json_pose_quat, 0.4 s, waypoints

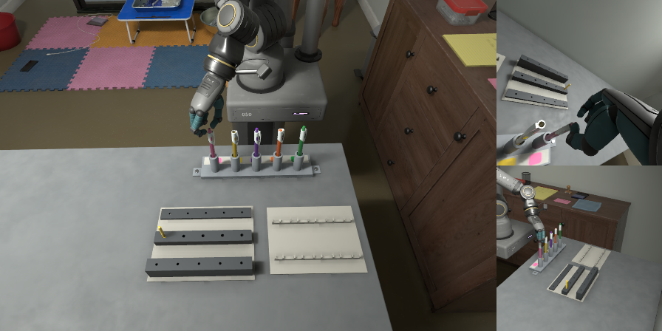R 387 -122 146, 8 -6 -99, 77 -63 10, 6, tips 15 26 91, 15 53 92, 5 36 63. Base. Camera 839 -30 602, -62 -1 -79, 0 100 -2
{"arm": {"position": [0.387, -0.122, 0.146], "rotation": [0.046, 0.903, 0.426, 0.022], "gripper": 0.006, "thumb": [0.015, 0.026, 0.091], "index": [0.015, 0.053, 0.092], "middle": [0.005, 0.036, 0.063]}, "base": [0.000, 0.000, 0.000]}

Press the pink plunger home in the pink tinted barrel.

{"arm": {"position": [0.387, -0.122, 0.144], "rotation": [0.044, 0.904, 0.426, 0.019], "gripper": 0.001, "thumb": [0.015, 0.031, 0.091], "index": [0.015, 0.049, 0.092]}}
